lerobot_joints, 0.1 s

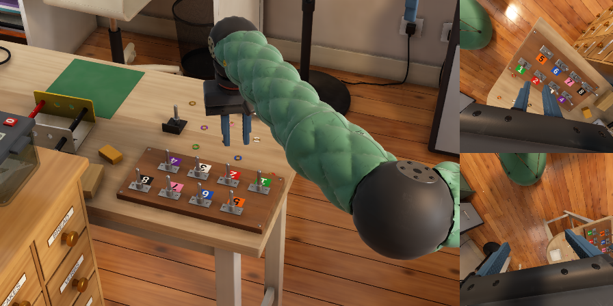R joints 116 28 -83 117 119 -97 91, 542 31 323, 0 0 -100, 0 100 0, 110. L joints 123 54 -121 103 107 -83 -14, 766 355 140, -1 0 -100, 83 56 -1, 25. Torso joints 490. Camera 250 1322 1056, 36 -66 -66, -88 -47 -2
{"right_j1.pos": 116.0, "right_j2.pos": 28.2, "right_j3.pos": -82.6, "right_j4.pos": 116.5, "right_j5.pos": 119.1, "right_j6.pos": -96.6, "right_j7.pos": 91.5, "right_grip.pos": 100, "left_j1.pos": 123.0, "left_j2.pos": 54.1, "left_j3.pos": -121.3, "left_j4.pos": 103.1, "left_j5.pos": 107.2, "left_j6.pos": -82.8, "left_j7.pos": -13.6, "left_grip.pos": 23, "t1.pos": 489.8}

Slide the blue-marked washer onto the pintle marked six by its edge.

{"right_j1.pos": 116.0, "right_j2.pos": 28.2, "right_j3.pos": -82.6, "right_j4.pos": 116.5, "right_j5.pos": 119.1, "right_j6.pos": -96.6, "right_j7.pos": 91.5, "right_grip.pos": 100, "left_j1.pos": 119.4, "left_j2.pos": 49.4, "left_j3.pos": -120.2, "left_j4.pos": 101.3, "left_j5.pos": 106.6, "left_j6.pos": -79.6, "left_j7.pos": -19.9, "left_grip.pos": 23, "t1.pos": 489.9}
